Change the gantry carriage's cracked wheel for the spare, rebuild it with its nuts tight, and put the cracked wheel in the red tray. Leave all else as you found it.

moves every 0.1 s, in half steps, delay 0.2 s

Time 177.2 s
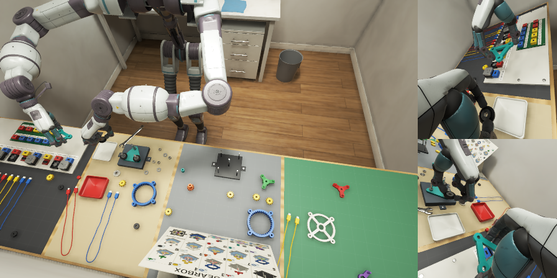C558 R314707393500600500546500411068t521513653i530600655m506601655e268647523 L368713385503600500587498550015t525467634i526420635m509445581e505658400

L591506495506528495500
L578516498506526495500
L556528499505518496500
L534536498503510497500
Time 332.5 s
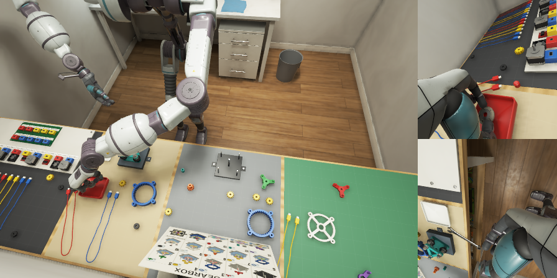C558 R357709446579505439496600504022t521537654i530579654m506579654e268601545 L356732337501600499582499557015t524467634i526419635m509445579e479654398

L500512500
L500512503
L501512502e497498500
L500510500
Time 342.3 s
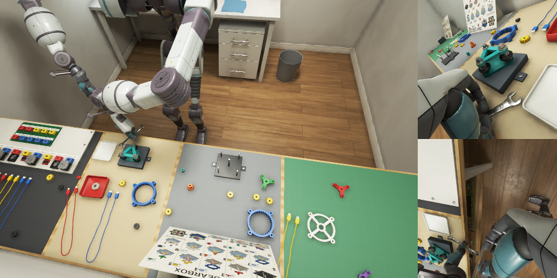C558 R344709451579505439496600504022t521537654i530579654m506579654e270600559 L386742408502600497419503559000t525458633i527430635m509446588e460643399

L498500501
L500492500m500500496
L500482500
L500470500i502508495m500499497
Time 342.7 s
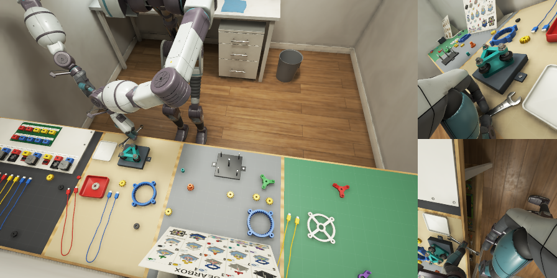C558 R344709451579505439496600504022t521537654i530579654m506579654e270600559 L385742408502600497419503559000t525458634i527430636m509446583e460643399

L500458500
L500432500e508458491
L502410499e511444488
L503402497e515440490
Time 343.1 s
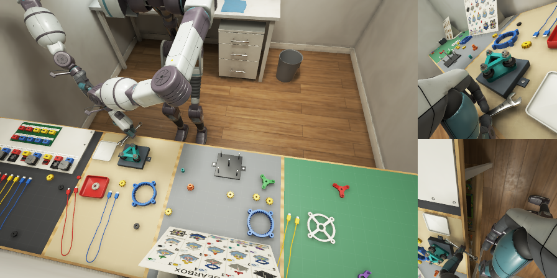C558 R344709451579505439496600504022t521537654i530579654m506579654e270600559 L386735408502600497419503559000t524457634i528430636m509445580e461640398

L513410494e522436490
L537428488500498500500e528416490
L562452481502496499500e550426488
L581472473502494499500e575452488
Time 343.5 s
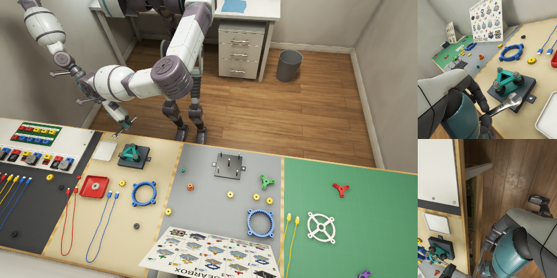C558 R344709451579505439496600504022t521537654i530579654m506579654e270600559 L387716408501600497419503559000t525457634i528430636m509445579e464628396

L596490469502494499500e592478490
L604498467500494500500e593472494
L608500464500494500500e590446499
L610500465502494499500e591448504
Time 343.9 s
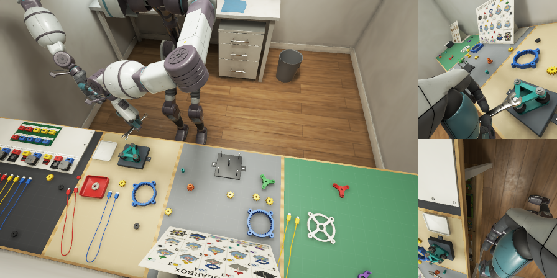C558 R344709451579505439496600504022t521537654i530579654m506579654e270600559 L405711402501600497417503556000t525457634i528430636m509445579e478617393

L610498465500494497500e596466507
L612500466502492499500e607484511
L610498465500492500500e606484517
L610500465500492500500e610486521
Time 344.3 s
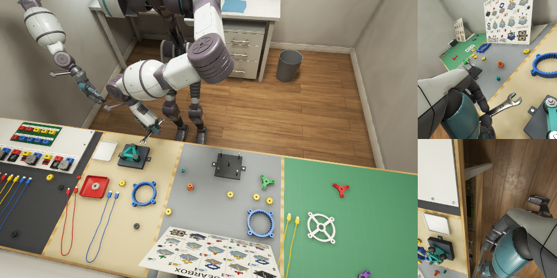C558 R344709451579505439496600504022t521537654i530579654m506579654e270600559 L424711396502600498415503553000t525457634i528430636m509445579e498608394

L610502465499494498500e614504526
L610500465499494498500
L610498465499494498500
L610498465499492498500e598490542
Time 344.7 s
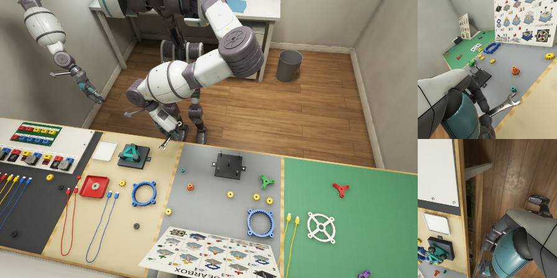C558 R344709451579505439496600504022t521537654i530579654m506579654e270600559 L450711387501600498412502548000t525457634i528430636m509445579e521606398

L609500466500492500500e591488545
L609500466500494500500e589490549
L612500466499494498500e590496553
L610498465499494498500e591508558
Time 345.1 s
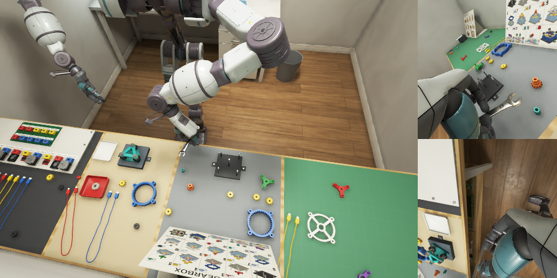C558 R344709451579505439496600504022t521537654i530579654m506579654e270600559 L473711380501600498410502544000t525457634i528430636m509445579e543605406

L610500465500492500500e593526564
L612502466500492500500
L612500466499494498500
L610498465499494498500
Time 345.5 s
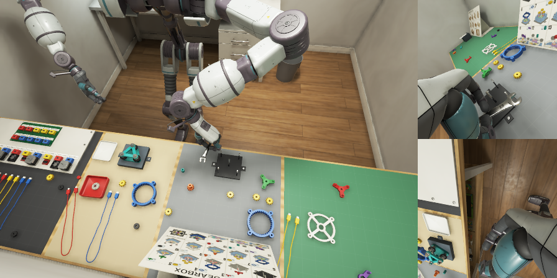C558 R344709451579505439496600504022t521537654i530579654m506579654e270600559 L495711373501600499408502539000t525457634i528430636m509445579e562607418

L609500466499494498500
L609500466499494498500
L609500466499494498500e555522561
L610500465500492500500e547528557
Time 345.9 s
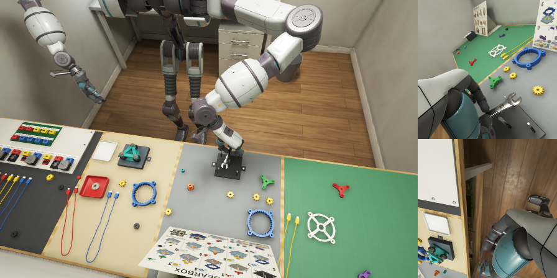C558 R344709451579505439496600504022t521537654i530579654m506579654e270600559 L518711366502600499406502535000t525457634i528430636m509445579e577610431

L599500469499494498500e536522548
L559496481497496500500e519506526
hold
hold
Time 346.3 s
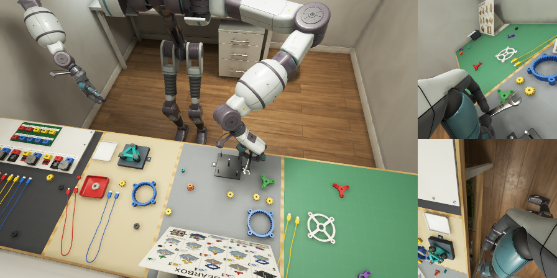C558 R344709451579505439496600504022t521537654i530579654m506579654e270600559 L540711359502600499405502531000t525457634i528430636m509445579e587615443

hold
hold
L544502485500498500500
L589500469500494500500
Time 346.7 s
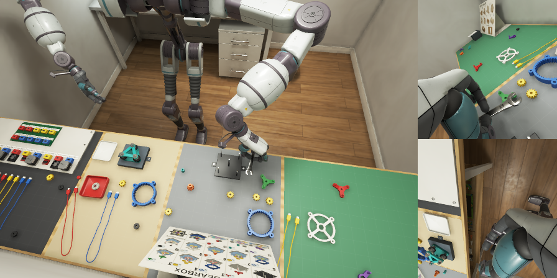C558 R344709451579505439496600504022t521537654i530579654m506579654e270600559 L540711359502600498405503531000t525457634i528430636m509445579e587615444

L615500464500492500500e522502534
L616498465499492498500e518500529
L613498465499494498500e517500527
L612500466499494498500e513502523
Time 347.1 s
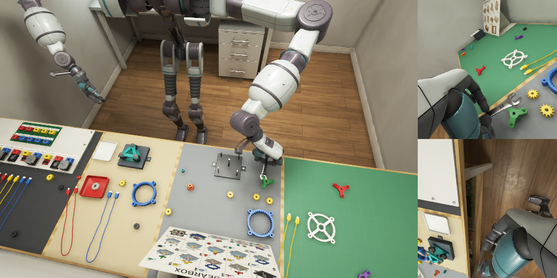C558 R344709451579505439496600504022t521537654i530579654m506579654e270600559 L554711354502600499404502528000t525457634i528430636m509445579e590616448

L610500465499494498500e509504514
L613498465499492498500e506504511
L614502466500492500500e501504502
L615496464497494500500e500500500
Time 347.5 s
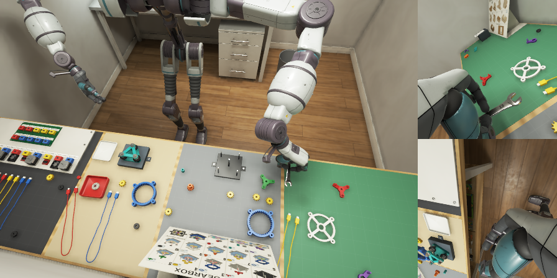C558 R344709451579505439496600504022t521537654i530579654m506579654e270600559 L579711345503600499403503523000t525457634i528430636m509445579e593616452

L612500466499494498500e494500489
L612502466499494498500
L608498464499494498500
L600500468499494498500
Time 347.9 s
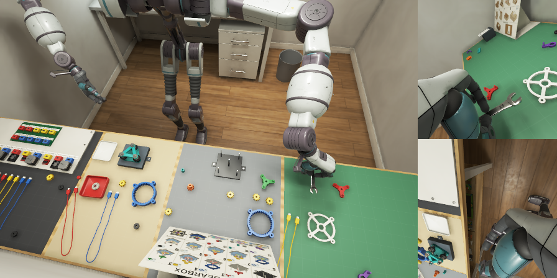C558 R344709451579505439496600504022t521537654i530579654m506579654e270600559 L603711338502600500402502518000t525457634i528430636m509445579e592617451

L581500473497494497500
L562500481
L532500489499498498500e491500489
Le495494494
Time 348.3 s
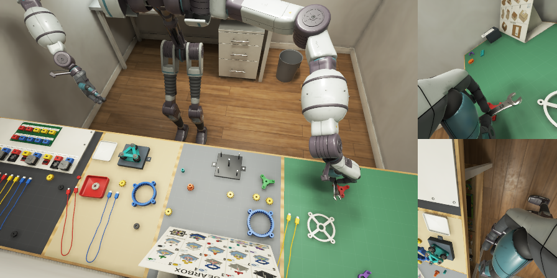C558 R344709451579505439496600504022t521537654i530579654m506579654e270600559 L620711333502600500401502514000t525457634i528430636m509445579e589618446

hold
L498498501
hold
hold
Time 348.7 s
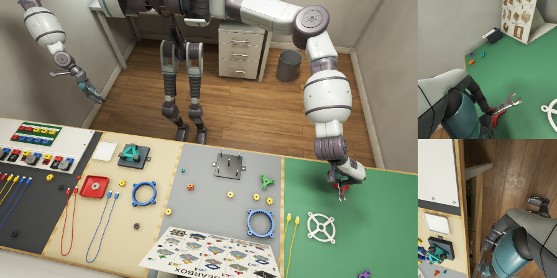C558 R344709451579505439496600504022t521537654i530579654m506579654e270600559 L624711331503600499401503514000t525457634i528430636m509445579e588618444

B501501500
Lt501493497m500499499 B504506500
B508512500
B513519499
B517525499
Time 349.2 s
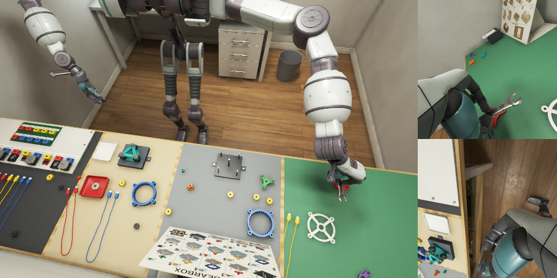C558 R344709451579505439496600504022t521537654i530579654m506579654e271600558 L624710331503600499401503514000t525457634i528430636m509444579e589618444

B520530499
B523533500
B525535499
B525537499
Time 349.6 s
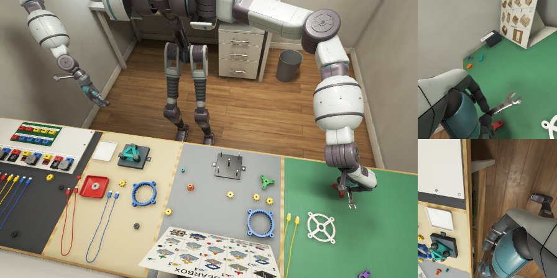C558 R353709443579505439496600504022t521537654i530579654m506579654e279600551 L632711322503600499401503514000t525457634i528430636m509444579e597618436

B525537499
B525536499
B523533499
B520530499
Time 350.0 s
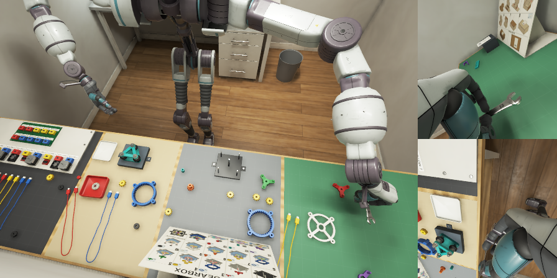C558 R365709430579505439496600504022t521537654i530579654m506579654e292600538 L645711309503600499401503514000t525457634i528430636m509444579e610618423

B517525500
B514520500
B510513500
B505507499
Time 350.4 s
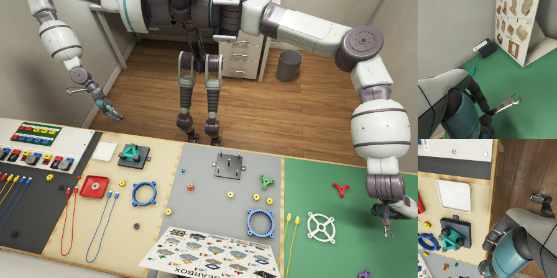C558 R375709420579506439496600504022t521537654i530579654m506579654e303600528 L655711299503600499401503514000t525457634i528430636m509444579e620618411

hold
hold
hold
hold
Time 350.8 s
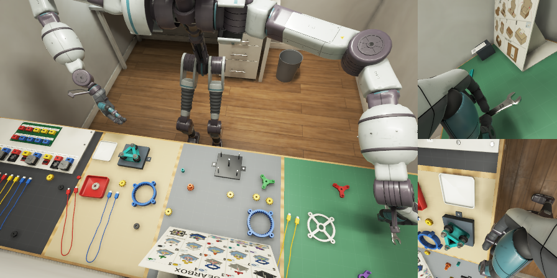C558 R379709416579506439496600504022t521537654i530579654m506579654e306600525 L658711294503600499401503514000t525457634i528430636m509444579e623618408

hold
hold
hold
hold
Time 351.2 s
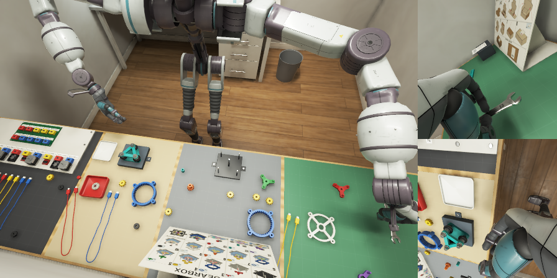C558 R379709417579505439496600504022t521537654i530579654m506579654e306600525 L658711295503600499401503514000t525457634i528430636m509444579e623618408

hold
hold
L500528500
L500560500
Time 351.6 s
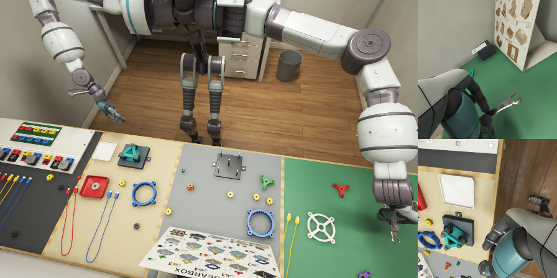C558 R379709417579505439496600504022t521537654i530579654m506579654e306600525 L658711295503600499401503514000t525457634i528430636m509444579e623618408

L501592502
L502602499e476538470
L503598500e473534470
L500576500
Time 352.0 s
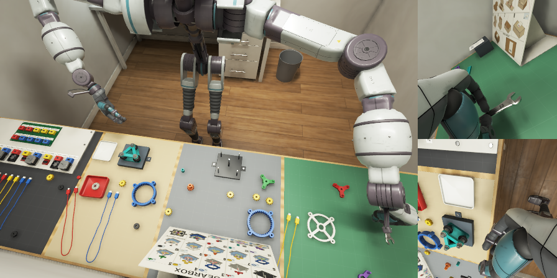C558 R379709417579505439496600504022t521537654i530579654m506579654e306600525 L658721295503600499401503514000t525457634i528430636m509444579e621622405

L501540502
hold
L500498500
hold
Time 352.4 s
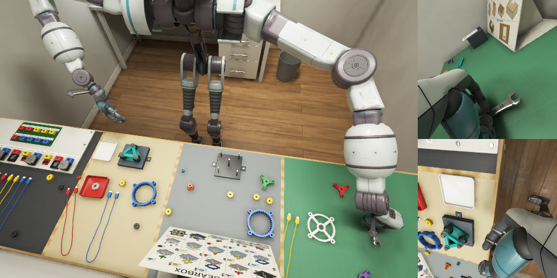C558 R379709416579505439496600504022t521537654i530579654m506579654e306600525 L658737294503600500401503514000t525457634i528430636m509444579e617629400

hold
hold
hold
L499498498
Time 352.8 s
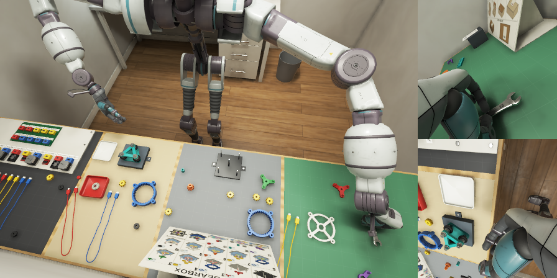C558 R379709417579505439496600504022t521537654i530579654m506579654e306600525 L658737295503600499401503514000t525457634i528430636m509444579e617629400

hold
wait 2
L500502500
L501506502
L501510502
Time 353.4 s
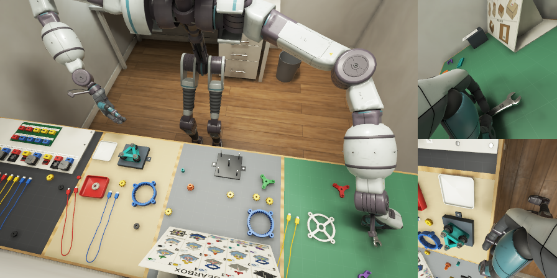C558 R379709417579505439496600504022t521537654i530579654m506579654e306600525 L658737294503600499401503514000t525457634i528430636m509444579e616629400

L501512502
L500512500
L500512500
L498510501
